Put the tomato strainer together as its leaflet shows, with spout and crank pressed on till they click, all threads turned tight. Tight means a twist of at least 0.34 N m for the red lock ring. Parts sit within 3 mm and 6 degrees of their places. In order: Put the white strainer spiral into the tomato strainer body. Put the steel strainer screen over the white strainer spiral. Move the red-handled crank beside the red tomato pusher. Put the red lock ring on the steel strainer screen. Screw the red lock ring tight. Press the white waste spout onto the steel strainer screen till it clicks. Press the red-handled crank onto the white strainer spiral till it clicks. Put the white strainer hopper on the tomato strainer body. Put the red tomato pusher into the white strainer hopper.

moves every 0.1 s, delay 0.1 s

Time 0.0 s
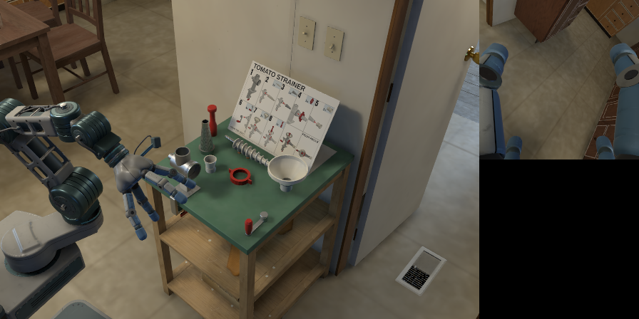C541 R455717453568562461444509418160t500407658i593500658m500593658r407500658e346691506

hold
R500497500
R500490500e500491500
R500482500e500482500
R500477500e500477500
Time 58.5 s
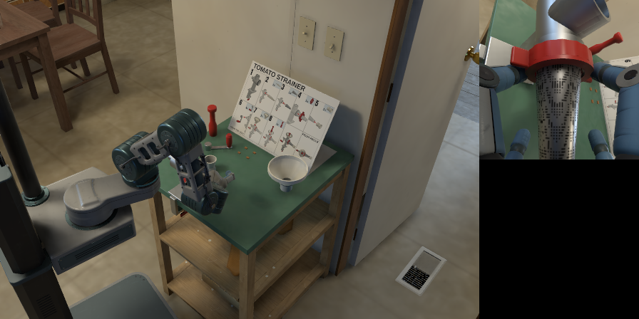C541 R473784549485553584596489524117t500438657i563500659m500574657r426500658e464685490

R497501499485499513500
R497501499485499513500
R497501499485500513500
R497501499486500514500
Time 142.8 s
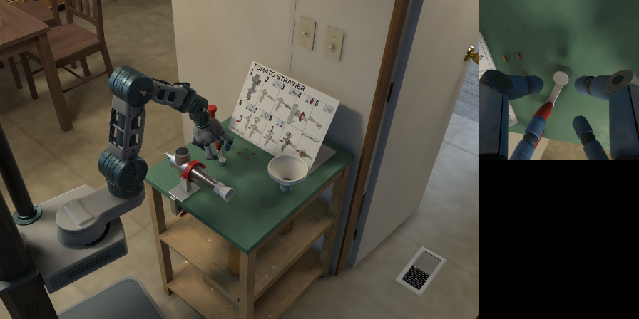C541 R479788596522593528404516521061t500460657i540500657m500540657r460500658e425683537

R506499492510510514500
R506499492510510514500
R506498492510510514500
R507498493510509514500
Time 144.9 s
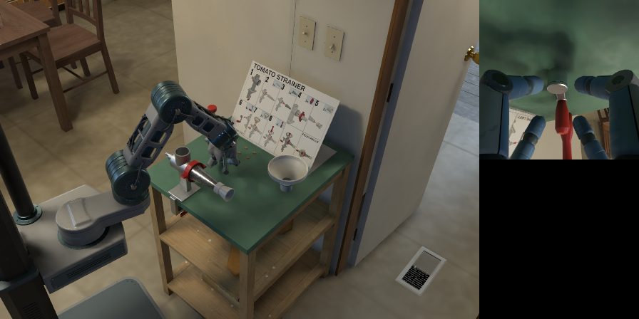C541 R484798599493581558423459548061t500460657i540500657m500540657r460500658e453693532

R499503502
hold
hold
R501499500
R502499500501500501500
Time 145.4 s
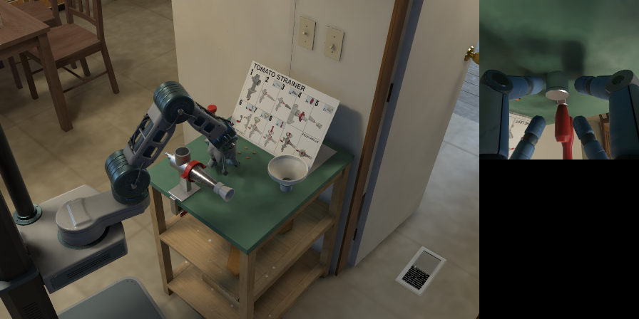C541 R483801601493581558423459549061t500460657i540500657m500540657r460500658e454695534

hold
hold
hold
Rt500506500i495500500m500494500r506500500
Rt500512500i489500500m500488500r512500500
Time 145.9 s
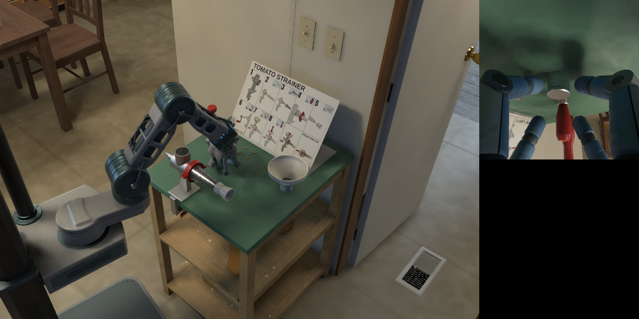C541 R484801601492581558423458548061t500460657i540500657m500540657r460500658e454695534

Rt500512500i489500500m500488500r512500500
Rt500512500i489500500m500488500r512500500
Rt500499500i501500500m500488500r512500500
Rt500504498i494500498m500496498r504500498
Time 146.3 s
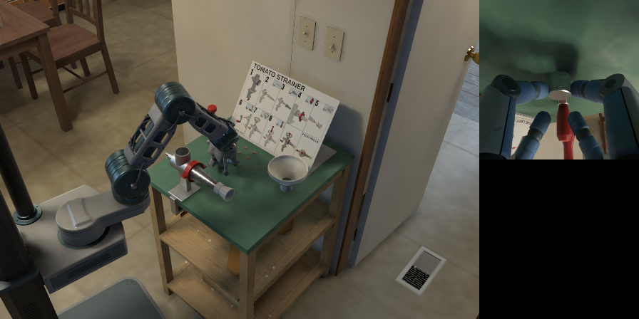C541 R484801601492581558423458548038t500471658i531500658m500528658r472500658e454695534

Rt500510495i483500493m500489494r511500494
Rt500518492i474500488m500482488r518500488
Rt500518492i472500487m500481489r519500489
Ri473500487m500488493r512500493
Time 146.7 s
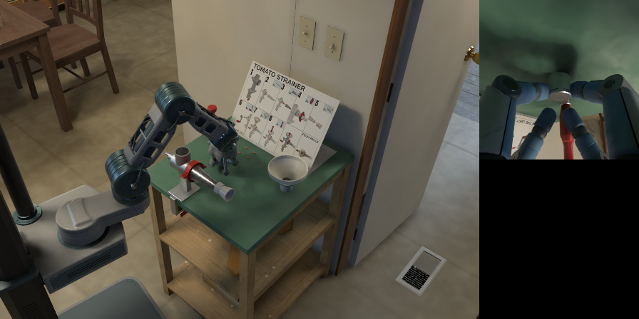C541 R484801601492581558423458548023t500473657i530500657m500515652r485500653e454695534

Rt500515493m500494496
hold
hold
hold
R500487500
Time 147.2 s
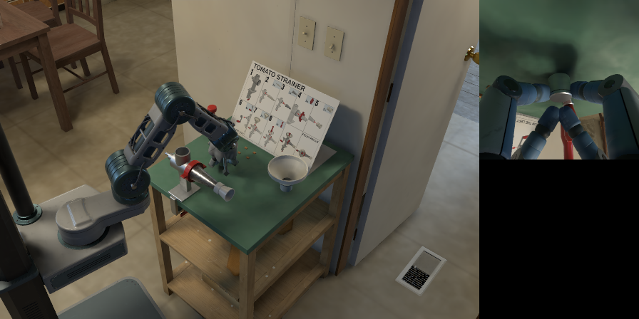C541 R484801601492581558423458548017t500474656i530500657m500510649r490500649e454695534

R500474500
R499470499
R500473500
R500484500
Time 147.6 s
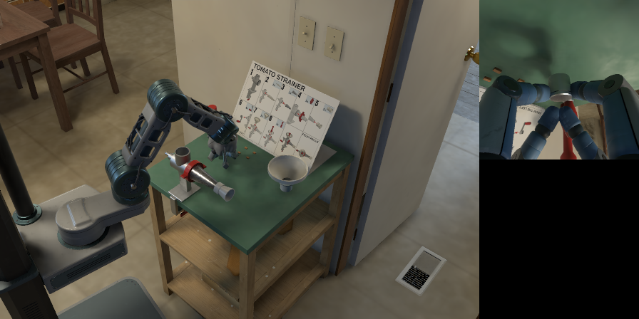C541 R484791601493581558423458548017t500474656i530500657m500510649r490500649e450691531

R500494500500499500500t500514494i473501487m500494497
Ri473501486
Ri473501486
R499500500i473502486
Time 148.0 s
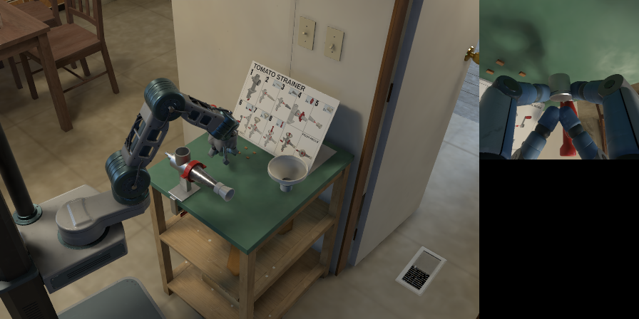C541 R484788601492581558423458548017t500474656i530500657m500510650r490500649e448690530

R494499499497499498500i473502486
R487498499493498496500i473502486
R478496499488497493500i473502486
R473496498484496491500i473502486
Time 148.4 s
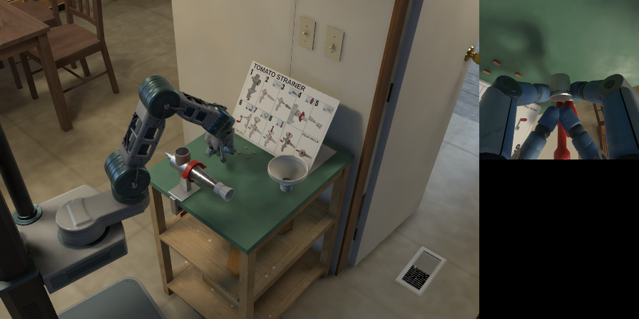C541 R480788600495585553420465549017t500474656i530500657m500510650r490500649e444688531

R470496498483496490500i473502486
R470496498483496490500i473502486e457490513
R470496497482496490500i473502486
R469496498482496490500i473502486
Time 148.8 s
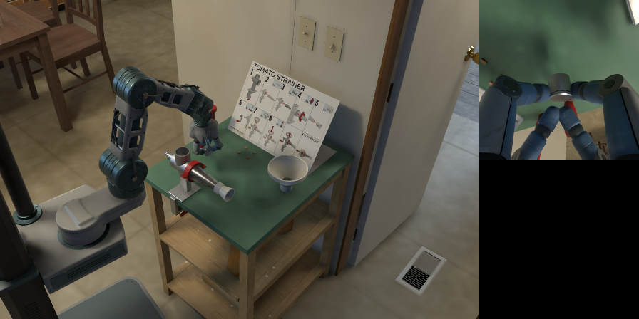C541 R468786599505595531414488549017t500474656i530500657m500510650r490500649e427683535

R469496498482495490500i473502486
R470497497482495490500t500513494i473503486
R470497498482496490500i473503486
R470497498482496490500i473503486
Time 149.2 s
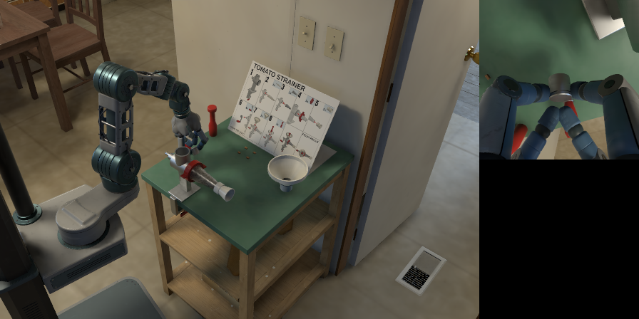C541 R456785597518598508411513543017t500474656i529500657m500510650r490500649e414681540

R469497498482496490500i473503486
R469497498482496490500i473503486
R469498498482495490500i473503486
R469498498482495490500i473503486
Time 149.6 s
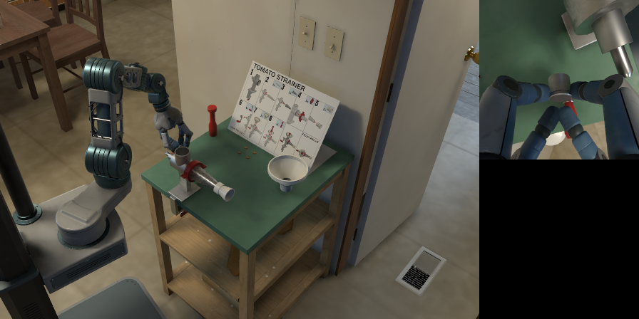C541 R443784595532594485412535532017t500474656i529500657m500510650r490500649e403682550

R469498498482496489500i473503486
R469498497482496489500i473503486
R470498497482495490500i473503485
R472499496483496491500i472503485
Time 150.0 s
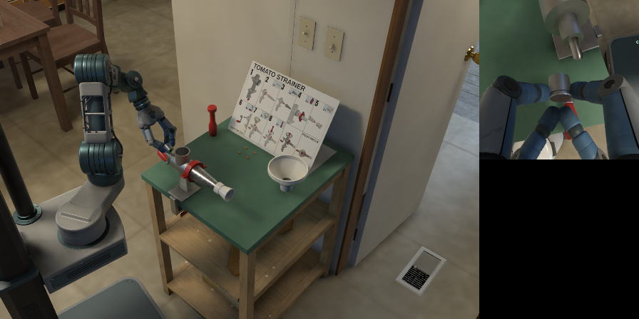C541 R431782593546581465417554515017t500474656i529500657m500510650r490500649e391686564

R480499494486497492500i473503486
R490499492490497494500i473504486
R502500488494498497500i473504486
R509500487i473504486
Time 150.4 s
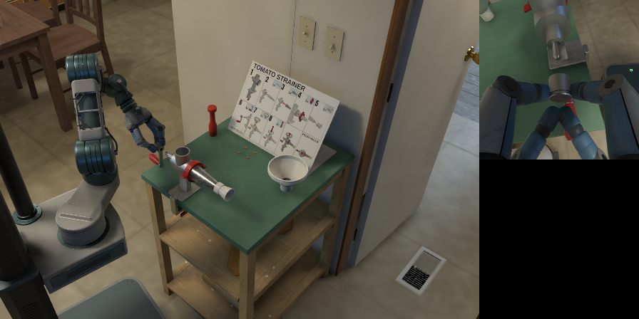C541 R424781590556569455422563500017t500474656i529500657m500510650r490500649e381692574

R508500492i473504486
Ri473504486
Ri473504486
Ri473504486
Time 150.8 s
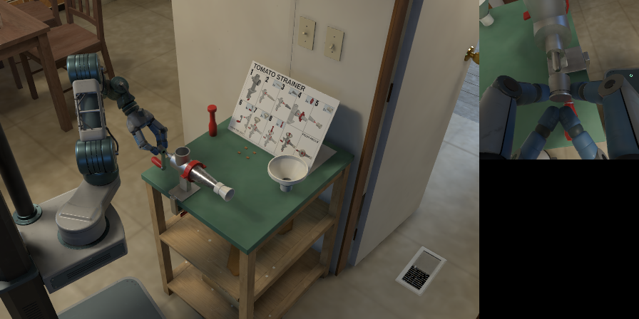C541 R427782588556568454423563500017t500474656i529500657m500510650r490500649e382691573

Ri473504486
R500500499499500499500t501513495i472504486
R501500499497499499500t501513495i472504486
R501500499497498500500t501513495i472504486
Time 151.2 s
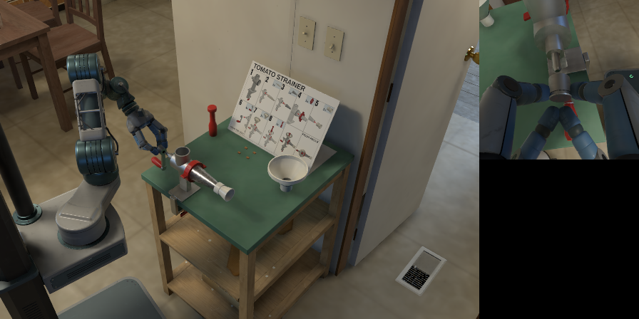C541 R427782587557568453423564499017t500474656i529500657m500510650r490500649e382692573

R501500498497498500500t501514494i473504486
R501500497497498500500t501514494i473504486
R500500498497498500500t501514494i473505486
R500500499497498500500t501514494i473505486
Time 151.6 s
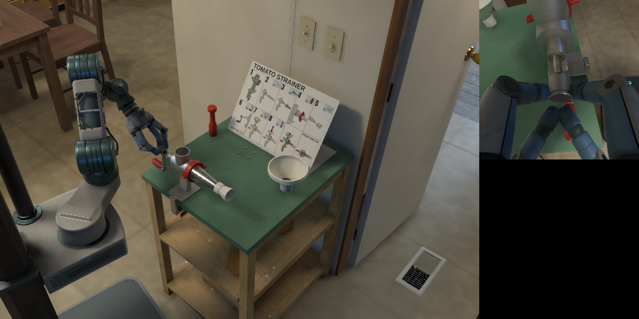C541 R427782586558565452423564493017t500474656i529500656m500510650r490500649e381693575

R500500498496498500500t501514494i473505486
R501501498496498500500t501514494i473505486
R501501498497498500500t501514494i473505486
Rt501514494i473505486
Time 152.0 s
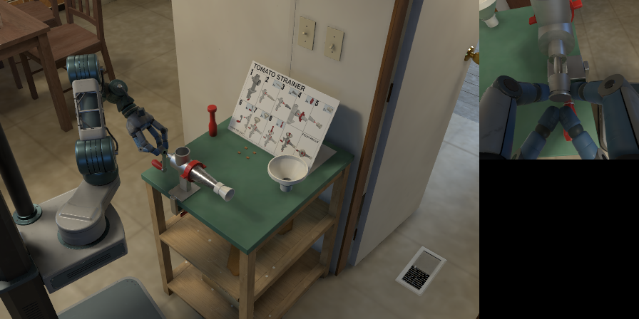C541 R428782586560563450423563488017t500474656i529500656m500510650r490500649e380694576

Rt501514494i473505486
Rt501514494i473505486
Rt501514494i473505486
Rt501514494i473505486
R500500500501500499500t501514494i473505486
R500500500502499497500t501514494i473505486
R499499500502498497500t501514494i473505486
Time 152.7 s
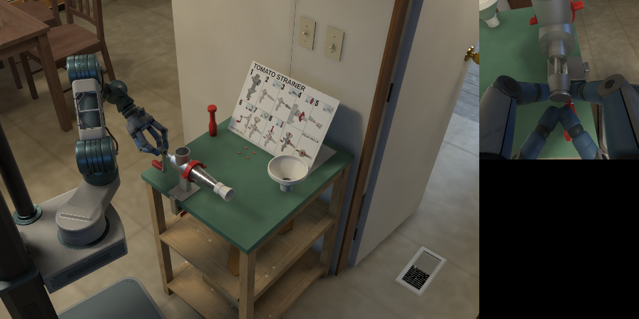C541 R428782586560562450424564487017t500474656i529500656m500510650r490500649e380694576

R499499499502499497500t501513494i473505486
R500500499502499497500t501513494i473505486
R501500499502499498500t501513494i473505486
R501500499502499498500t501513494i473505486
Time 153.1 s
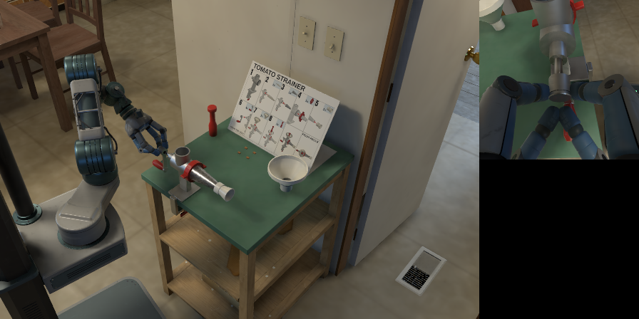C541 R428782586564561453427567488017t500474656i529500656m500510650r490500649e378693575

R501500498502499498500t501513494i473505486
R502500497t501513494i473505486
R504499496t501513494i473505486
R506499495t501513495i473505486
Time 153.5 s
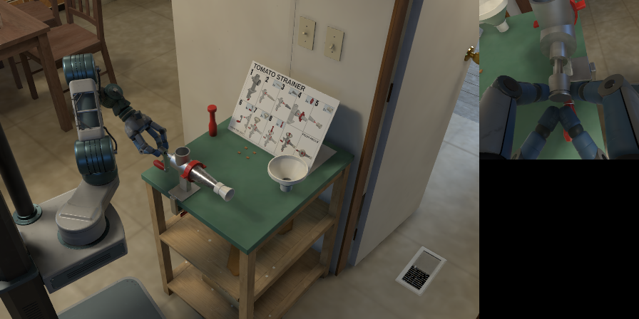C541 R428782585566561456429569489017t500474656i529500656m500510650r490500649e378692574

R506500494t501513495i473505486
R507500494t501513495i473505486
R507500494t501514494i473505486
R506502495t501514494i473505486
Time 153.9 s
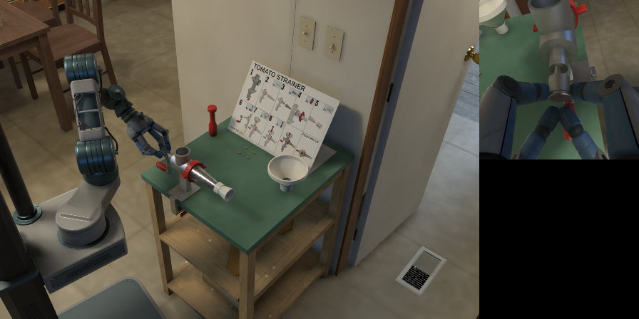C541 R431782583566561456429569489018t500473657i529500656m500510650r490500649e380691573

R503503497t501514494i473505486
R502503499t501514494i473505486
Rt501514494i473505487
Rt501514494i474505487
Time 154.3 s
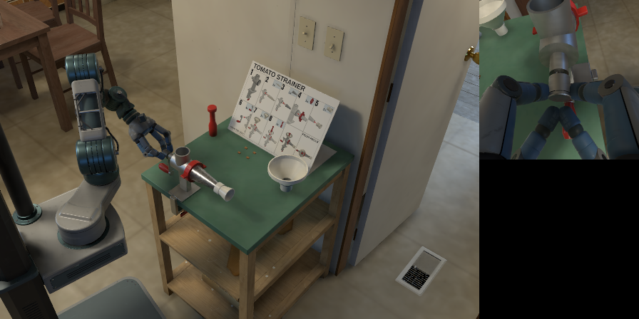C541 R432782581566560456429570488018t500473657i528500656m500510650r490500649e381691573

Rt501514494i474505487
Rt501514494i474505487
R501501500t501514494i474505487
R500500500t501514494i474505487
Rt501514494i474505487
Rt501514494i474505487
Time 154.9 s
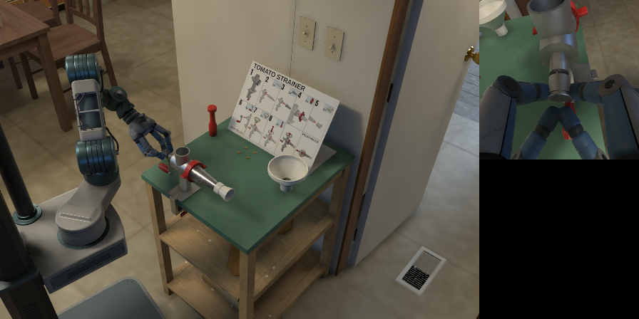C541 R432782581566560456429570488018t500473657i528500656m500510650r490500649e381691573

Rt501514494i474505487
Rt501514494i474505487
Rt501514494i474505487
R500500500t501514494i474505487
Rt501514494i474505487
Rt501514494i474505487
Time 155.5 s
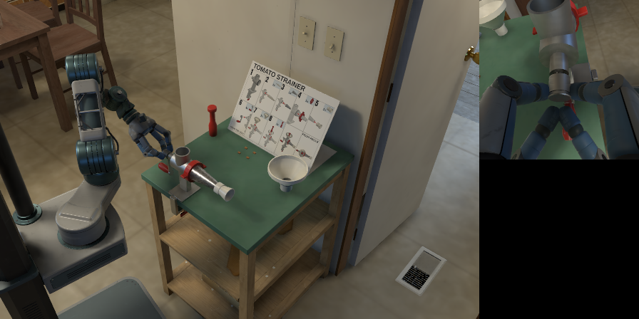C541 R432782581566560456429569489018t500473657i528500656m500510650r490500649e381691572

Rt501514494i474505487
Rt501515494i474505487
Rt501515493i474505487
Rt501511495i480503491m500495497r505500497
Rt500504498i493501497m500498499r502500499
Rt500499500i501500500m500501500r499500500
Rt500497500i503500500m500503500r497500500
Rt500495500i504500500m500505500r495500500
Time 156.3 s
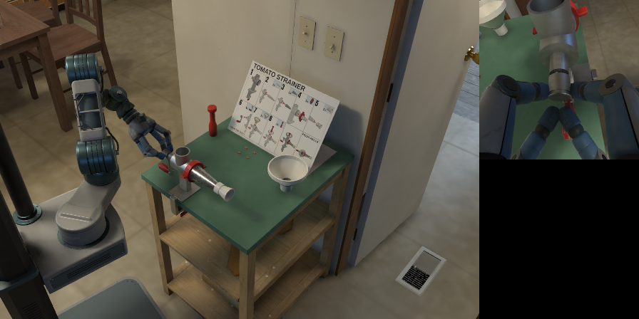C541 R432782581566561456429569488020t500472657i530500656m500511650r489500650e381691572

Rt500488500i513500500m500520504r480500504
R501499499t500487500i515500501m500522506r478500506
Rt500493500i508500501m500520506r480500506
Ri499500501m500513504r487500504
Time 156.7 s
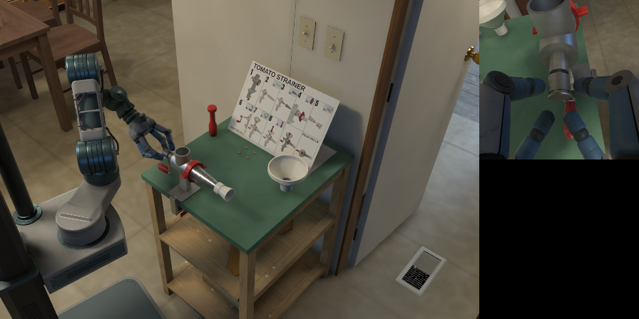C541 R432782581566561456429569489046t500461657i541500657m500526653r474500653e381691572

Rt500502500
Ri497500500m500504501r496500501
hold
Rm500502500r498500500
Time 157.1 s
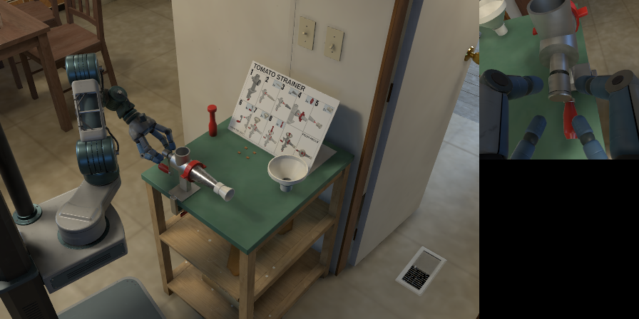C541 R433782581566561456429569489060t500460657i540500657m500540657r460500657e381691572

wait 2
Rt500497501i504500501m500503501r495500502
Rt500484504i521500504m500515504r478500504
Rt500465504i555500498m500534504r450500500
Rt500455500i570500486m500544500r435500489
Rt500466497m500539497r444500483
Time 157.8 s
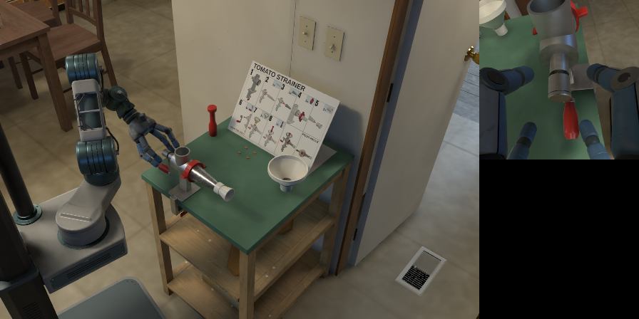C541 R433782581566561456429569489106t500436662i573500661m500561662r429500661e381691572

Rt500479496i533500485m500525496r466500485
Ri519500487m500512497r482500489
Rr489500492
Rr492500493
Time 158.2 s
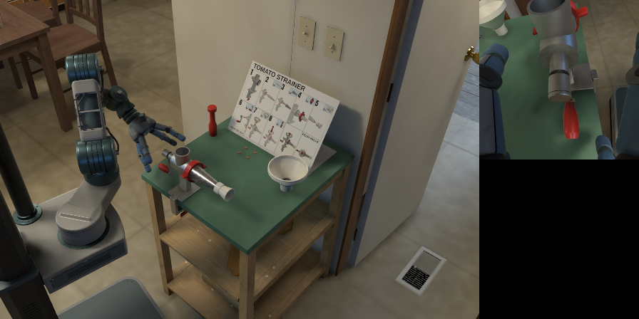C541 R433782581566561456429569489160t500407658i620500642m500592658r383500644e381691572

R496497503t500512500i503500497m500489500
R489490507m500488500
R486485508502501501500t500511499m500489499
R490484506504503502500t500510499m500490499r499500499
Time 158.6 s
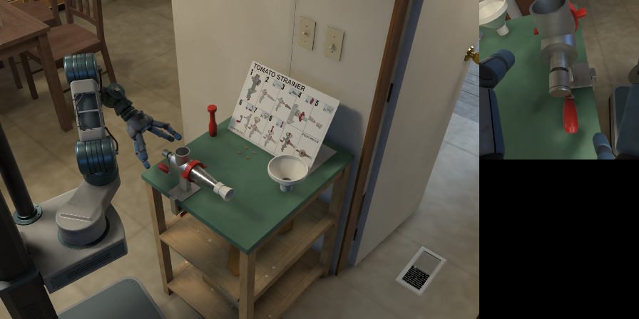C541 R429779583566561456429569489147t500418658i624500638m500583658r377500639e380691572

R499485500507506504500t500511500m500489500
R506486495511509505500t500512500m500488500
R511486491514511507500t500512500m500488500
R512486489514512508500t500505500m500495500
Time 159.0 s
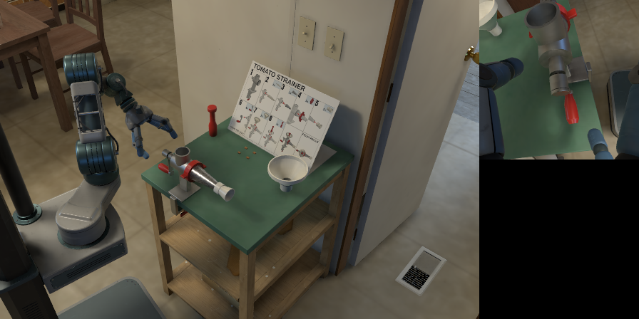C541 R429773583557571459424565505121t500431658i624500638m500571658r376500638e383686564

R512485489514512508500t500509500i499500501m500487500r501500501
R512486490514512507500t500504500i500500499m500495500r500500499
R512486490515512507500t500502500i500500499r500500499
R512486489515511508500t500499500i501500499r499500499
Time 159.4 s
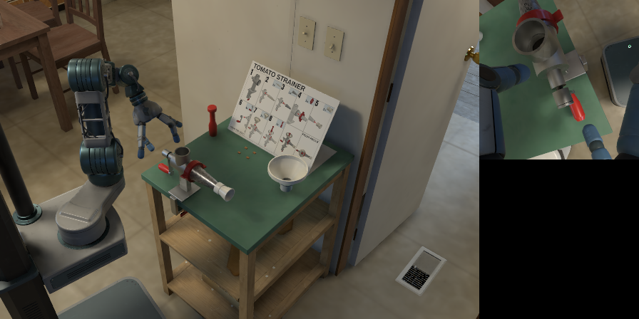C541 R434768579542584466421552531103t500439658i623500639m500561658r377500639e392681548

R512486489514511508500
R512486489514512508500
R512486490514512508500
R511487490514511507500
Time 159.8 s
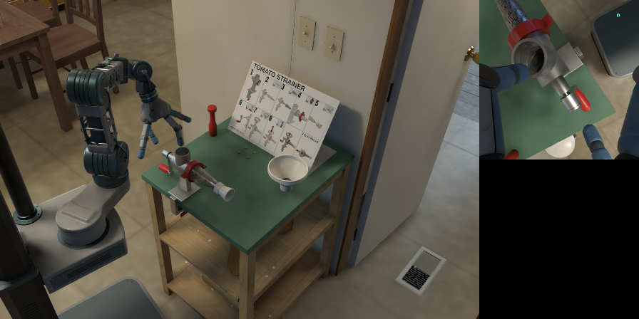C541 R438762575527594480423534554104t500438658i625500637m500562657r376500638e397680530

R509493491511508506500
R506501494507505504500
R503513497504503502500
R501527499
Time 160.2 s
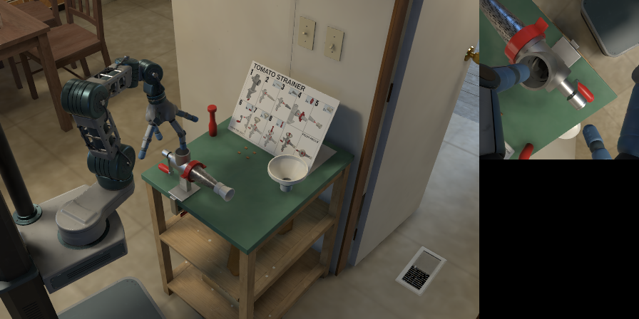C541 R442761572518598491427520566104t500438658i625500638m500562657r376500638e397681518

R501531500
R500527500
R499520500
R498515500
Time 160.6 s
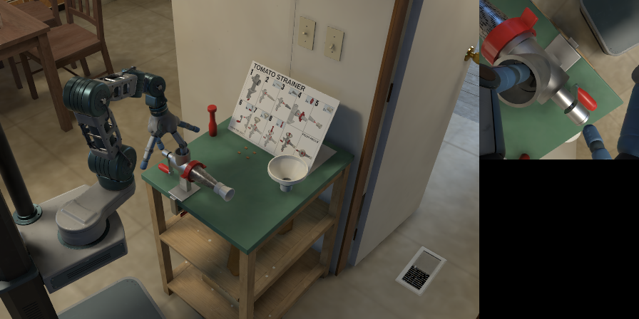C541 R442772572518598491428519566104t500438658i625500638m500562657r376500638e398681520

R498512501t500501500
R499511500501500502500t500503501
Rt500506501
Rt500508502
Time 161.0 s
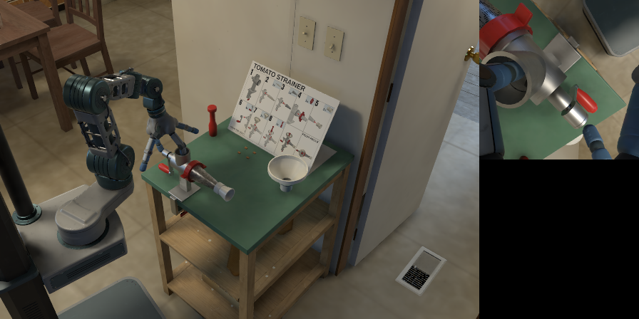C541 R441774573521597490429522566110t500433656i625500638m500562657r376500638e398680522

Rt500509502
Rt500508501m500497500
Rt500507501
hold
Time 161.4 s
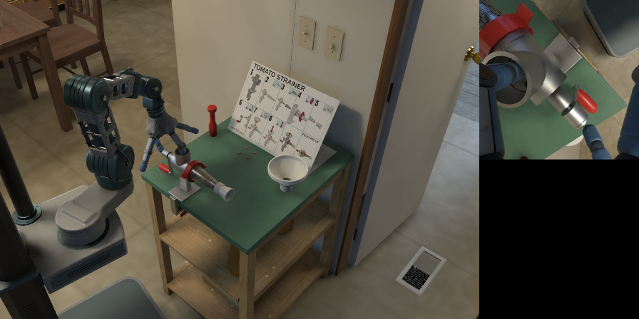C541 R441774573522597489429523566108t500434657i625500638m500561657r376500638e398680523

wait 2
Rt500502501m500499500
Rt500509500i497500502m500489499r503500502
Rt500518499i493500506m500476496r506500506
Rt500529497m500463491r507500506
Rt500508502i502500498m500508501r498500498
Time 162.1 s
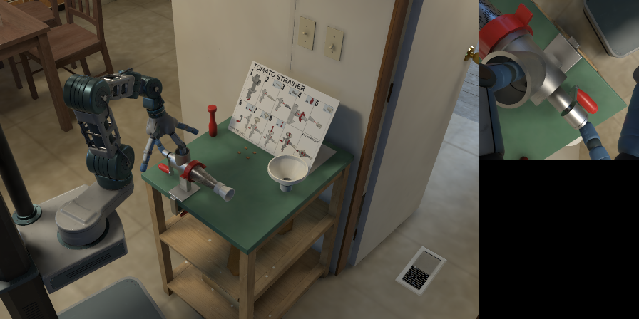C541 R441774572522597489429523566097t500434656i622500640m500550657r378500640e398680523

Rt500509502m500512501
Rt500509502m500514501
Rt500510502m500508500
Rt500512502m500501500
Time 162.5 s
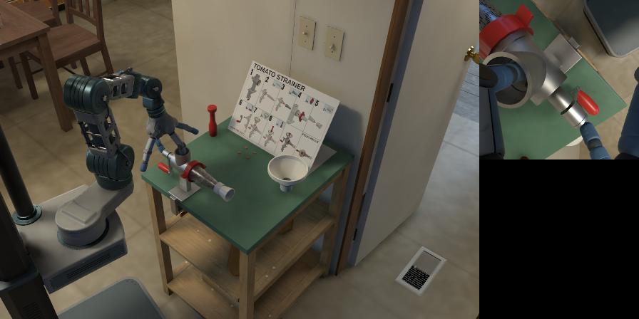C541 R441774572522597489429523566103t500436657i623500639m500558658r377500639e398680523

Rt500513502
Rt500513501
R501509499t500514501
R501502499t500515500m500499500
R501492499t500515500e496502491
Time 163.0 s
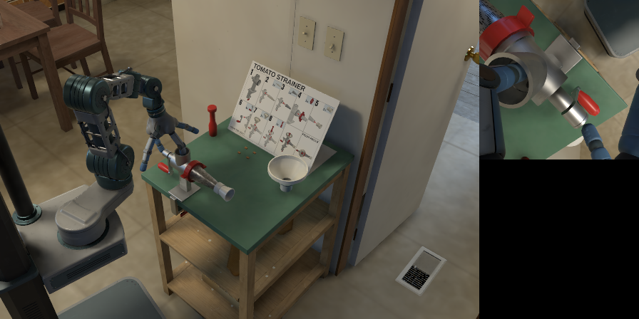C541 R441773572522597489429524566103t500438658i624500638m500559658r376500638e398680523

R499477501t500514500
R497465503t500504500
R496467503t500493500
R497476504t500491500
